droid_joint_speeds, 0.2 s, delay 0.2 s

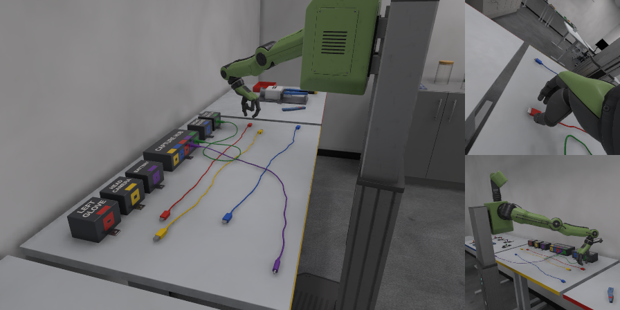R joints 60 27 12 -110 155, 477 -454 56, 0 3 -100, -100 6 0, 29, tips 15 25 125, 23 68 125, 6 69 125, -10 40 66. Torso joints 782. Base. Camera -80 935 517, 39 -82 -41, -91 -42 -1

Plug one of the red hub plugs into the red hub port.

[0.09, -0.03, -0.19, 0.08, 0.16, 0.70, 0.000, 0.000, 0.000, 0.000, 0.000, 0.000, 0.000, 0.000, 0.000, 0.000, 0.000, 0.000, 0.000, 0.000, 0.000, 0.00]
